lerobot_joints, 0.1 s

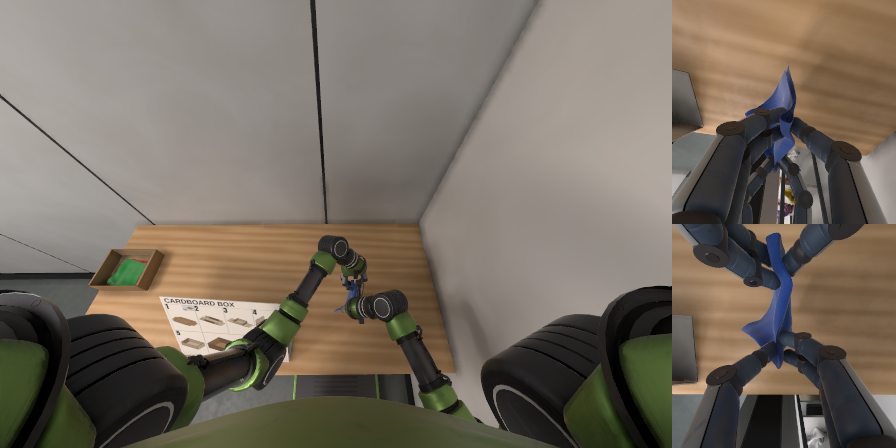R joints -23 -29 122 36 -71 97, 306 -74 183, 23 1 -97, 9 -100 1, 0, tips 0 -13 146, 12 3 148, -12 4 147. L joints -31 5 92 39 -82 131, 390 -66 183, -24 -1 -97, 9 -100 -1, 0, tips 0 12 146, 12 -4 146, -12 -3 148. Torso joints 806. Base. Camera 103 -1 1020, 56 0 -83, -1 -100 0
{"right_j1.pos": -22.6, "right_j2.pos": -29.0, "right_j3.pos": 121.9, "right_j4.pos": 35.5, "right_j5.pos": -71.2, "right_j6.pos": 97.3, "right_grip.pos": 0, "right_thumb_x.pos": 0.0, "right_thumb_y.pos": -12.6, "right_thumb_z.pos": 145.6, "right_index_x.pos": 11.5, "right_index_y.pos": 3.2, "right_index_z.pos": 147.9, "right_middle_x.pos": -11.5, "right_middle_y.pos": 4.2, "right_middle_z.pos": 146.7, "left_j1.pos": -31.1, "left_j2.pos": 5.1, "left_j3.pos": 91.8, "left_j4.pos": 38.6, "left_j5.pos": -82.2, "left_j6.pos": 130.8, "left_grip.pos": 0, "left_thumb_x.pos": 0.0, "left_thumb_y.pos": 12.3, "left_thumb_z.pos": 145.6, "left_index_x.pos": 11.5, "left_index_y.pos": -4.5, "left_index_z.pos": 145.9, "left_middle_x.pos": -11.5, "left_middle_y.pos": -3.4, "left_middle_z.pos": 147.8, "t1.pos": 806.1, "forward.pos": 0.0, "left.pos": 0.0, "turn_left.pos": 0.0}

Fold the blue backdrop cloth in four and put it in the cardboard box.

{"right_j1.pos": -22.7, "right_j2.pos": -23.3, "right_j3.pos": 121.0, "right_j4.pos": 34.4, "right_j5.pos": -74.2, "right_j6.pos": 101.6, "right_grip.pos": 0, "right_thumb_x.pos": 0.0, "right_thumb_y.pos": -6.5, "right_thumb_z.pos": 143.5, "right_index_x.pos": 11.5, "right_index_y.pos": -4.1, "right_index_z.pos": 144.6, "right_middle_x.pos": -11.5, "right_middle_y.pos": 0.2, "right_middle_z.pos": 144.7, "left_j1.pos": -27.2, "left_j2.pos": 9.5, "left_j3.pos": 89.0, "left_j4.pos": 39.8, "left_j5.pos": -86.7, "left_j6.pos": 127.8, "left_grip.pos": 0, "left_thumb_x.pos": 0.0, "left_thumb_y.pos": 0.1, "left_thumb_z.pos": 140.1, "left_index_x.pos": 11.5, "left_index_y.pos": 3.1, "left_index_z.pos": 142.4, "left_middle_x.pos": -11.5, "left_middle_y.pos": 8.4, "left_middle_z.pos": 142.1, "t1.pos": 806.2, "forward.pos": 0.1, "left.pos": 0.0, "turn_left.pos": 0.0}
